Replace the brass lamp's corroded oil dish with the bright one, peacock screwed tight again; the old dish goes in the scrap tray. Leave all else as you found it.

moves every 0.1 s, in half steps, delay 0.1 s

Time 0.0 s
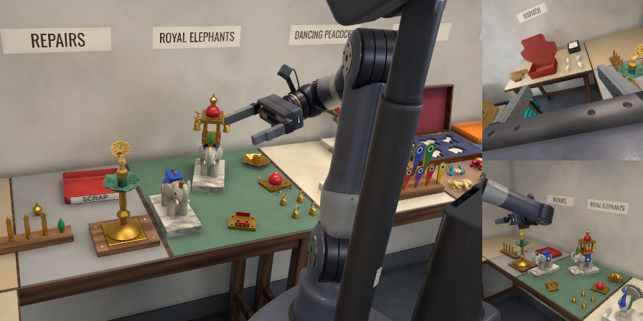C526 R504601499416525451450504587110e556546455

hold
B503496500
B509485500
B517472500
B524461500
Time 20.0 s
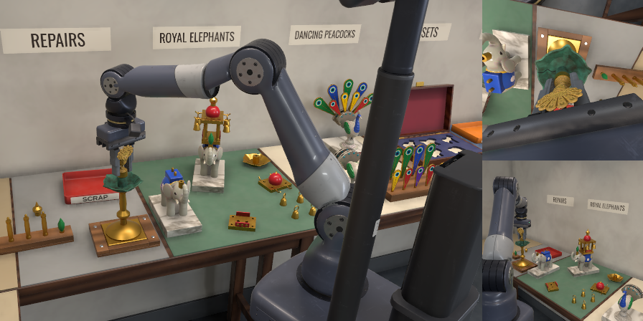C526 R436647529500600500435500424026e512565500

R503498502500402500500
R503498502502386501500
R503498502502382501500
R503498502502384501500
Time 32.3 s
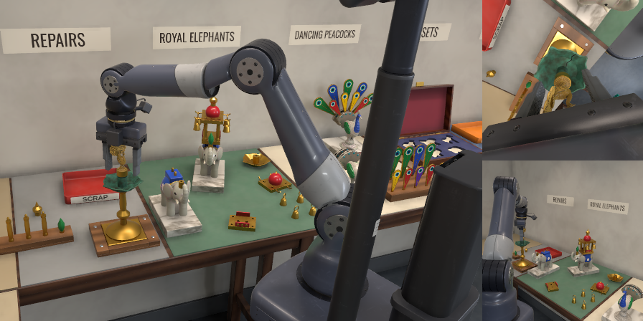C526 R436646529500600500593500462064e512565500

R504498500500620500500
R504498500500618500500
R503498499500616500500
R503498499498616499500
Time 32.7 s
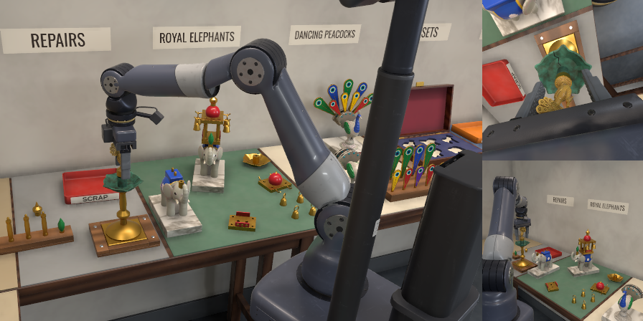C526 R436646529500600500517500401064e512565500

R502500501497616501500
R502500501499610502460
R503498499500570500460
R503496499500524500460
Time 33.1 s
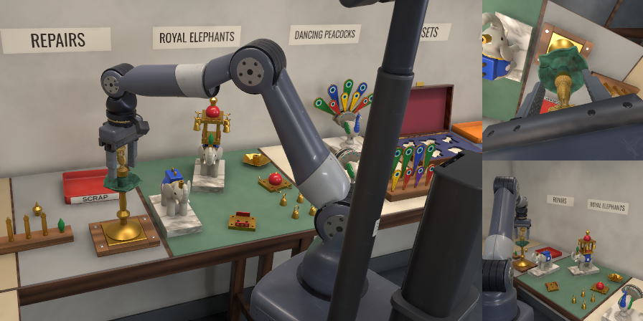C526 R436647529500600500445500416060e512565500

R503498499500504500468
hold
hold
hold
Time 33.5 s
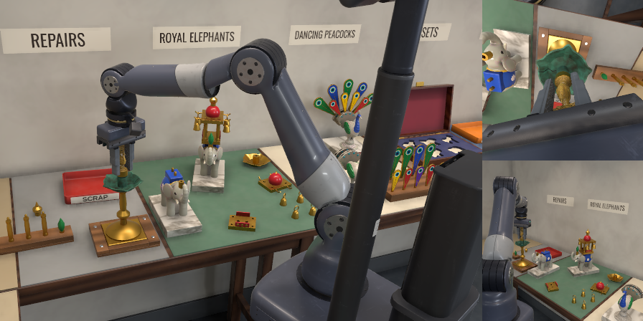C526 R436646529500600500436500423027e512565500

hold
R503498502500492500492
R503498502500450500500
R503498502500408500500
R503498502502388501500
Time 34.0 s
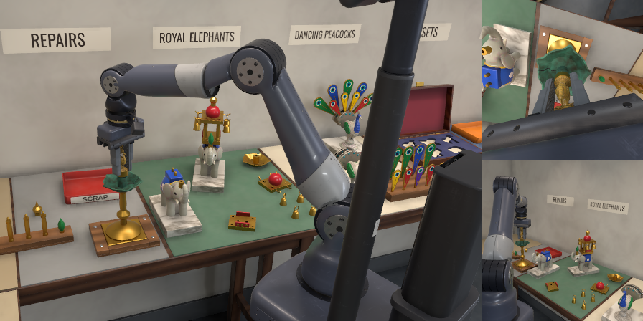C526 R436646529500600500458500409026e512565500

R503498502502386501500
R503498502502382501500
R503498502502384501500
R503498502502386501500
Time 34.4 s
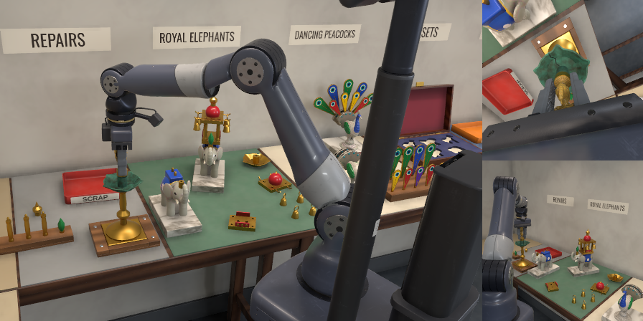C526 R436646529500600500532500405026e512565500

R503498502502386501500
R503498502502384501500
R504498500502382501500
R504498500502386501500
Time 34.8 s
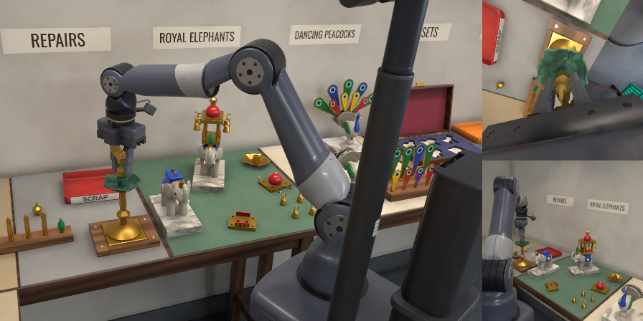C526 R436646529500600499597500475026e512565500

R504498500502386501500
R504498500502382501500
R504498500502390501500
R504498500500426500500
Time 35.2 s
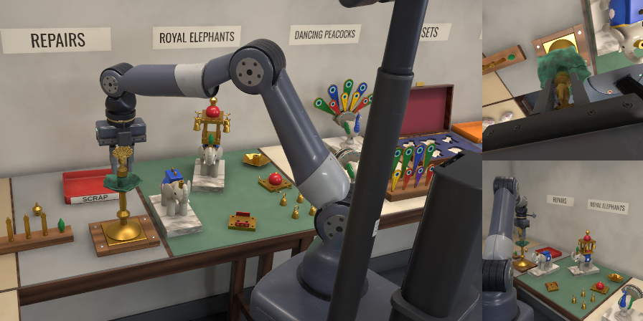C526 R436646529500600500587500549026e512565500

R504498500500464500537
R504498500500488500500
hold
hold
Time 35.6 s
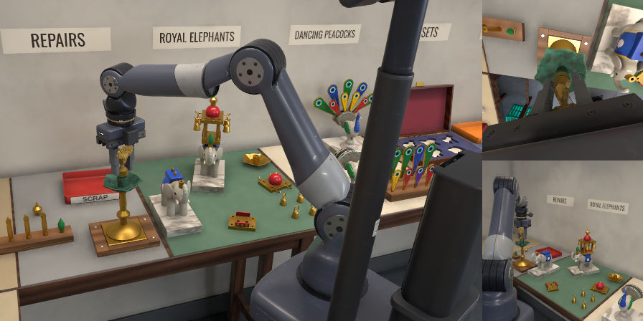C526 R436646529500600500564500577036e512565500

hold
hold
hold
hold
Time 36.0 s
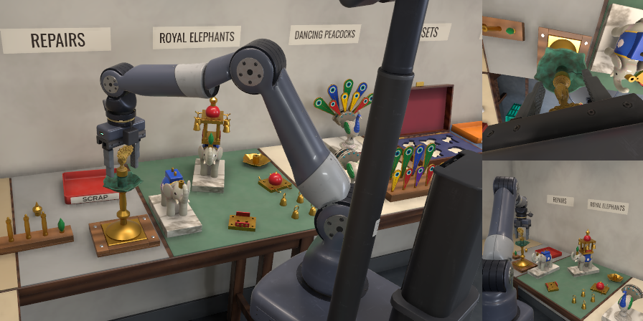C526 R436646529500600500564500577063e512565500

R502498501499508502500
R502498501499550502500
R504498500500594500500
R504498500500612500500
R503498499500618500500
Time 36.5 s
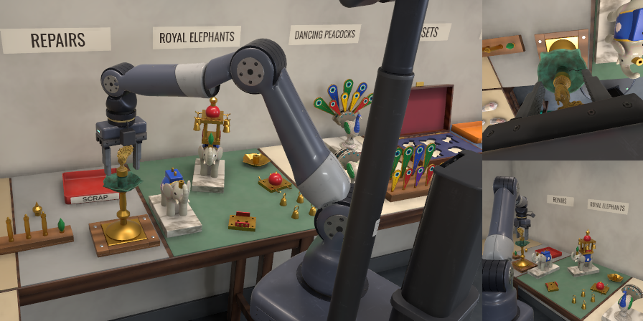C526 R436646529500600500592500539063e512565500

R503498499498620499500
R503500499498622499500
R502500501498618499500
R503498499500616500500
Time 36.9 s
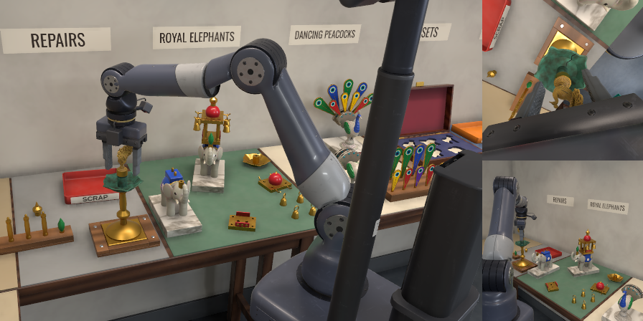C526 R436646529500600500588500452063e512565500

R503498499500620500500
R503498499498622499500
R502498501498618499500
R503498502500616500500
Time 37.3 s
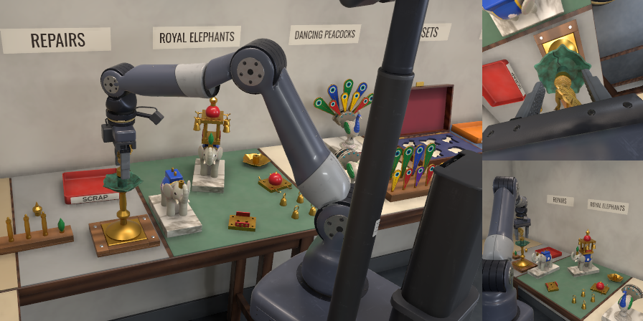C526 R436646529500600500516500401063e512565500

R503498499500620500500
R503498499500612500460
R503498499500568500460
R503498499500524500460
